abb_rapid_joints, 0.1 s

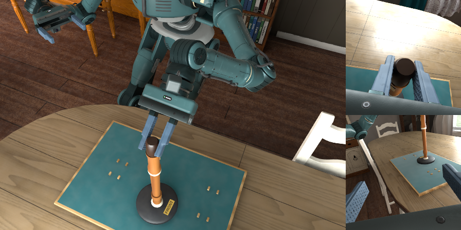R joints 10 33 8 121 -69 74 -51, 391 -151 250, 20 98 -7, 98 -19 7, 110. L joints 68 52 -35 92 -135 79 29, 633 389 334, 81 11 -57, 14 -99 0, 27. Torso joints 305. Base. Camera 870 597 846, -51 -34 -79, -56 83 1
T_ROB_R: MoveAbsJ [9.7,32.6,7.7,121.3,-68.9,73.7,-50.7], vmax, fine, tool0;
T_ROB_R: g_MoveTo 110.0;
T_ROB_L: MoveAbsJ [67.6,52.0,-34.7,92.4,-135.0,79.2,29.0], vmax, fine, tool0;
T_ROB_L: g_MoveTo 26.9;
Set_torso [304.5];
Set_base [0.0,0.0,0.0];

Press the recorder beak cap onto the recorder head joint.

T_ROB_R: MoveAbsJ [9.8,32.7,7.8,121.4,-68.8,73.7,-50.5], vmax, fine, tool0;
T_ROB_L: MoveAbsJ [68.0,52.6,-33.7,91.0,-130.4,77.7,23.5], vmax, fine, tool0;
T_ROB_L: g_MoveTo 0.9;
Set_base [-0.2,0.2,0.0];
